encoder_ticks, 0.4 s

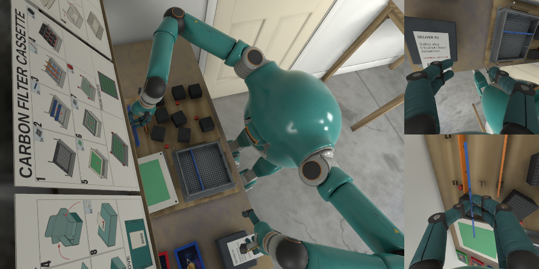R joints 117 77 -80 112 -101 78 71, 575 -231 121, 40 -6 -91, -90 12 -41, 0, tips 0 -9 145, 12 7 147, -12 8 147. L joints 63 119 -22 123 -45 77 -64, 367 297 185, -1 -33 -94, -14 -93 33, 67, tips 0 43 145, 12 -42 147, -12 -42 147. Torso joints 375. Base. Camera 608 233 1004, -27 -33 -91, -90 42 11
3376,2929,1142,3323,899,2940,2859,0,0,-9,145,12,7,147,-12,8,147,2762,3403,1792,3444,1532,2926,1320,67,0,43,145,12,-42,147,-12,-42,147,375,0,0,2048

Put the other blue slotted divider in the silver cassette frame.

3411,2829,1174,3354,1032,3039,2972,0,0,0,141,12,-1,143,-12,0,144,2762,3404,1791,3444,1533,2925,1319,67,0,42,146,12,-42,147,-12,-42,147,375,0,0,2048
